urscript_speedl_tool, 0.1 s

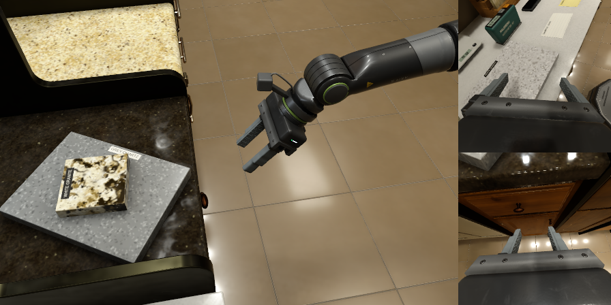R 26 553 484, -63 77 -10, -16 0 99, 56. L 21 461 -327, -60 62 50, 78 30 56, 110. Camera 683, -1 75 66, 100 2 0

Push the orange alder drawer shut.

speedl(in_tool([0.000, 0.001, -0.011, 0.00, 0.00, 0.00]), a=5) # right
rq_move(33) # right
speedl(in_tool([0.000, 0.000, 0.000, 0.00, 0.00, 0.00]), a=5) # left
rq_move(0) # left
